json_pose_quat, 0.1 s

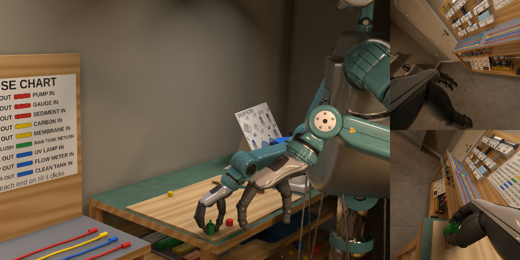R 423 -15 34, 0 0 -100, 92 38 0, 21, tips 15 29 125, 24 66 125, 6 65 126. L 248 500 277, 0 0 -100, -87 -50 0, 77, tips 15 -1 124, 24 -93 126, 7 -93 126. Base. Camera 237 1463 658, 16 -96 -21, -98 -17 3
{"right": {"position": [0.423, -0.015, 0.034], "rotation": [0.001, -0.555, -0.832, 0.000], "gripper": 0.021, "thumb": [0.015, 0.029, 0.125], "index": [0.024, 0.066, 0.125], "middle": [0.006, 0.065, 0.126]}, "left": {"position": [0.248, 0.500, 0.277], "rotation": [0.001, 0.866, -0.500, 0.001], "gripper": 0.077, "thumb": [0.015, -0.001, 0.124], "index": [0.024, -0.093, 0.126], "middle": [0.007, -0.093, 0.126]}, "base": [0.000, 0.000, 0.000]}

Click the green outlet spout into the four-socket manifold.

{"right": {"position": [0.423, -0.016, 0.034], "gripper": 0.005, "thumb": [0.015, 0.034, 0.123], "index": [0.024, 0.063, 0.125], "middle": [0.006, 0.060, 0.125]}, "left": {"index": [0.024, -0.094, 0.126]}}
